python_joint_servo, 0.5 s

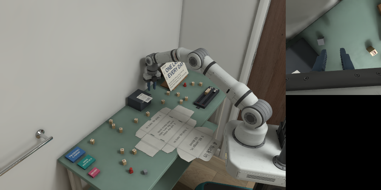R joints 35 63 56 0 62 18, 641 -413 71, -1 1 -100, -81 -59 0, 31. Torso joints 516. Base. Camera 415 1089 1123, 15 -79 -59, -98 -19 1
arm.servo_j([0.619, 1.093, 0.973, 0.001, 1.090, 0.321])
arm.gripper.move(0.031)
torso.move(0.516)
base.move(0.000, 0.000, 0.000)

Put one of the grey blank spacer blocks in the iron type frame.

arm.servo_j([0.581, 1.213, 0.762, 0.006, 1.179, 0.257])
